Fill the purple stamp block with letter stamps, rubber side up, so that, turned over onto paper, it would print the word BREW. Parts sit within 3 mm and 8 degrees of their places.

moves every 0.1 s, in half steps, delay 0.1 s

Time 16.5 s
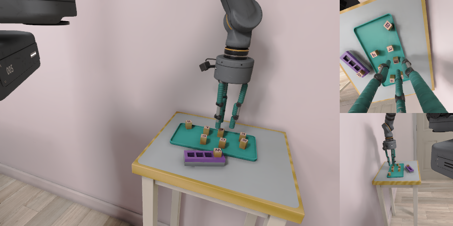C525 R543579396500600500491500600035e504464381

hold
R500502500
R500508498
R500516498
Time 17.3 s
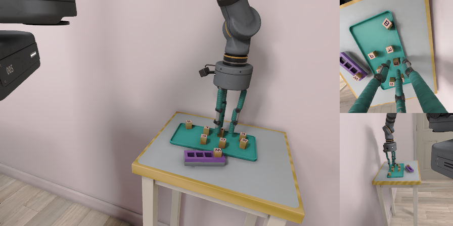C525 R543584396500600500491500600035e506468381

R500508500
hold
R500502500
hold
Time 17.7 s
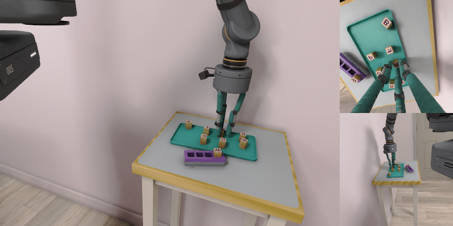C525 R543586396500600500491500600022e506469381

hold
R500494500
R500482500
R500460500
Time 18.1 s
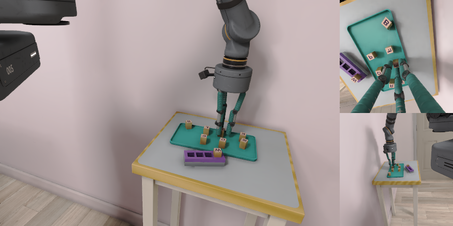C525 R543584396500600500491500600021e506468381

R500444498500506500500
R494450489500524500500
R490464482500544500500
R486482472498564502500
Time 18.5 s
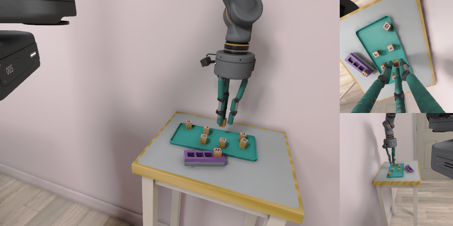C525 R542574394501600501508499600021e503459379

R483494467498580502500
R481502465500586500500
R481500465498588500500
R481500465498586500500
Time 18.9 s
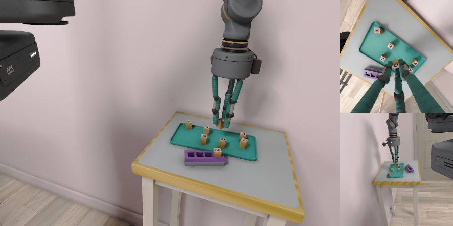C525 R538573387500600500564500576021e501456376

R481500465498588500500
R480500463500588500500
R481500465500588500500
R481500465498586500500
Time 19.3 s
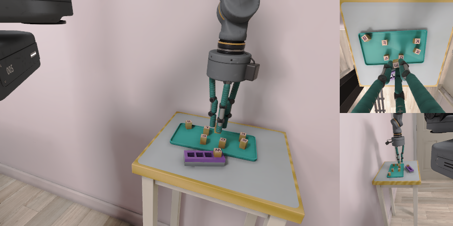C525 R534573379501600501598499522021e499453372

R481500465498588502500
R481500465498586502500e485500487
R480500463498588500500
R480500463498588500500
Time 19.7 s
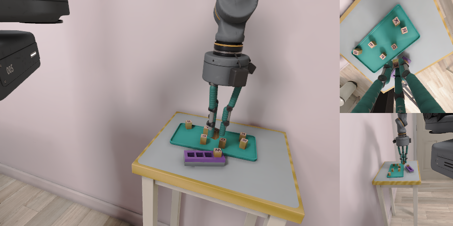C525 R530573371500600500591500458021e495452369

R481500465500584500500
R486500470500572500500
R489502478498558500500
R494506489498532500500
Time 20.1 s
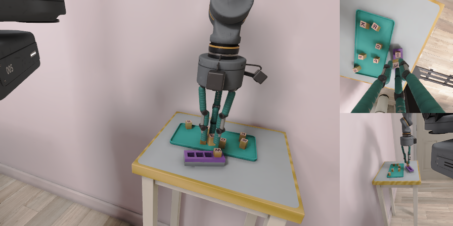C525 R526573365500600500556500417021e493451366

R497512495500512500500
R500512498
R500510500
R500504500500500500500
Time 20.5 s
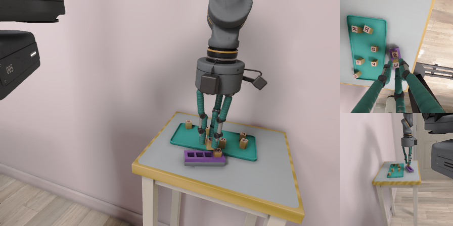C525 R526576364500600500551500414021e494453365

hold
hold
R502510500500502500500
R502520500
R502522500500502498500
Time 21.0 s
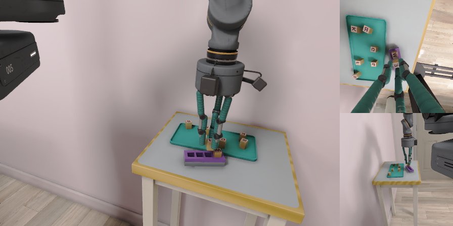C525 R526577364500600500551500414021e495454365

R502518500
R500514500
R500514500
R500512500
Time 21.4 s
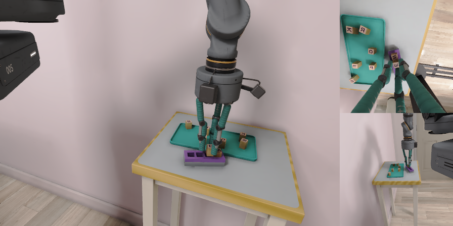C525 R526581364501600500550500413021e496457365

R500512500500498500500
R500512500498492502500
R500512500498486502500
R500512500500488502500
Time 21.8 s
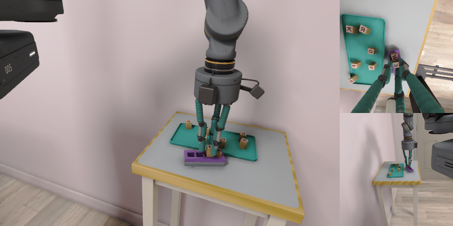C525 R526581364501600500553499415021e496457365

hold
hold
R498512502
hold
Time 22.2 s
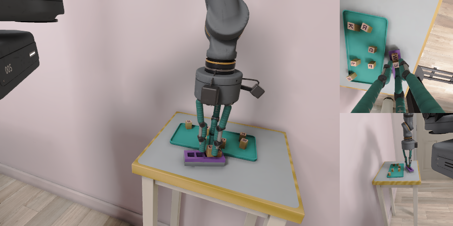C525 R526581364502600500556499417021e496456365

R498506502500504502500
R498502502500508502500
R498498502500510502500
R498498500500508500500
R500498500500506500500
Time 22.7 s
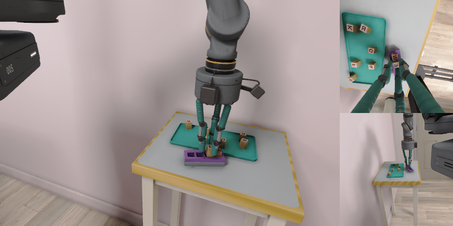C525 R526580365501600500552500414021e496456365

R500498500
hold
hold
R498500498500498500500
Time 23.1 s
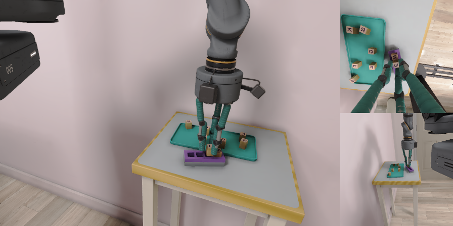C525 R526580364501600500550500413021e496456365

R496500499
hold
R500502500
R500506500
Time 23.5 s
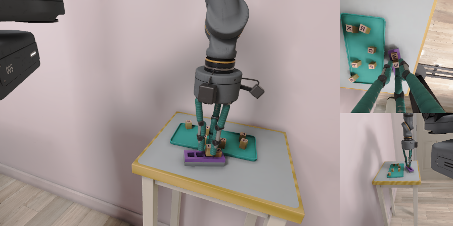C525 R526580364501600500551500414021e496456365

R500510500
R500508500
R500506500500498500500
R500504500500492500500
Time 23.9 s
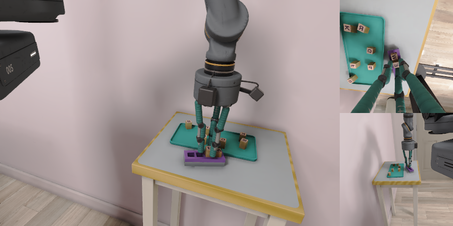C525 R526582364501600500551500414021e496457365

R502502502500486500500
R500500500500490500500
hold
hold
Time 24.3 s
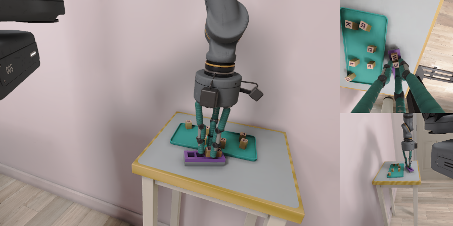C525 R526582364501600500557500418021e497457365

R500500500500504500500
R500500500500508500500
hold
hold
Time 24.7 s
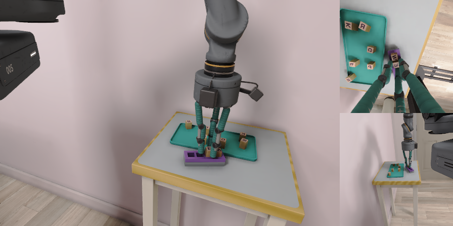C525 R526582364501600500554500416021e497457365

R500502500
R500504500
R500504500
R500504500
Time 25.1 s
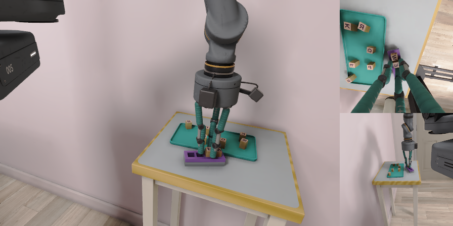C525 R526583364501600500554500416021e497458365

hold
hold
hold
R500500500500502500510
hold
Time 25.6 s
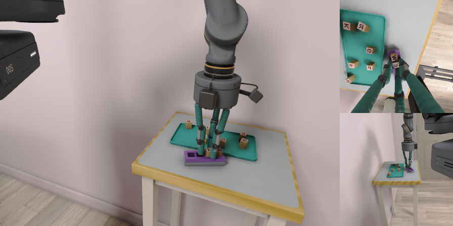C525 R526583364501600500554500416021e497458365

hold
hold
hold
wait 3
R500492500
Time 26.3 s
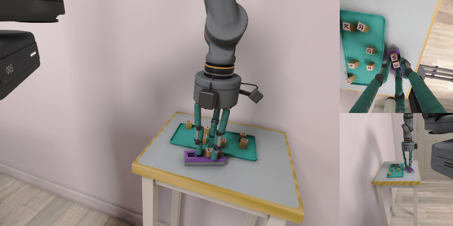C525 R526583364501600500553500415032e497458365

R500482500500498502500
R505468503500496502500
R514460507500490500504
R537468521500468500500
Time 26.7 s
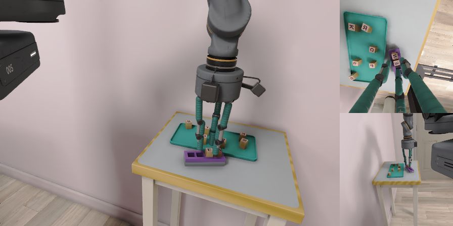C525 R527577365500600500556500417033e495454365

R562484536500446500500
R585498548500430500500
R594506552500422500500
R588514552500424500500
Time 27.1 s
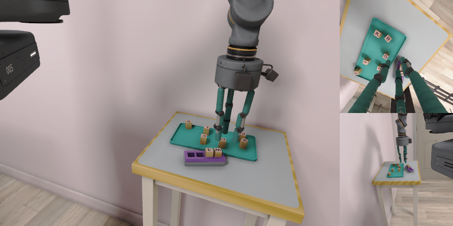C525 R543575374499600499588500453035e503460370

R574520544502434500500
R549518529504458497500
R525514513504480497500
R507506505502494498500
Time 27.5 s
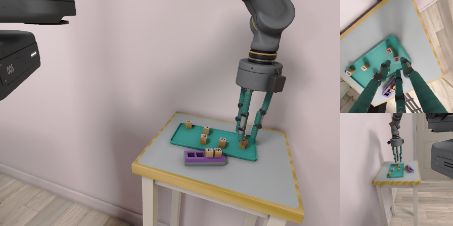C525 R555579381499600500599501485035e509470371

hold
hold
hold
R500508498
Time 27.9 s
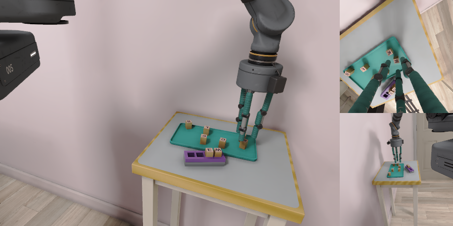C525 R555579381500600500599500485035e509470371

R502516498
R502524500
R500526500
R500522500
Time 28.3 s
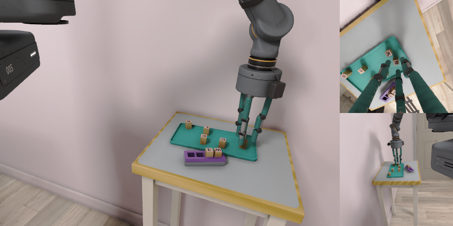C525 R555583380500600500599500485035e510473371

R500514500500500500476
R500508500
R500506500
hold
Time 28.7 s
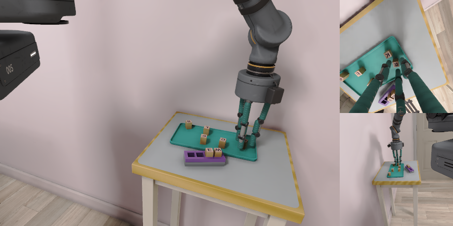C525 R555586380500600500599500485023e510475371

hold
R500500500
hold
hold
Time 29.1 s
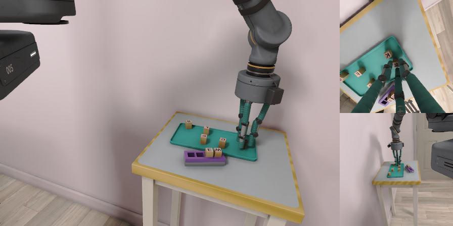C525 R555586380500600500599500485021e510475371

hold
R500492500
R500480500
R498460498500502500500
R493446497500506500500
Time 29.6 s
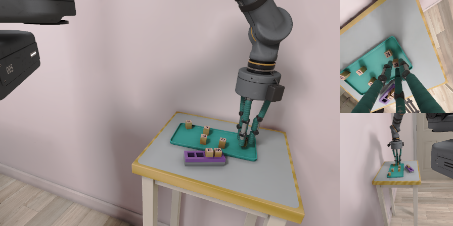C525 R555581380500600500599500485022e509471371

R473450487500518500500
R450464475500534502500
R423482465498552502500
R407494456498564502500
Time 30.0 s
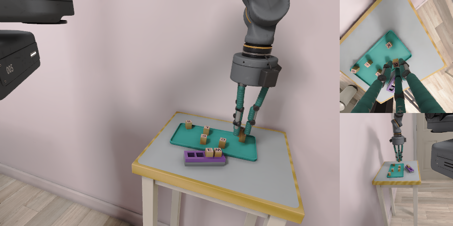C525 R545573376500600501592500462022e503459370

R399500453498570502500
R401500453498568502500
R416502460498558502500
R436502468498546502500
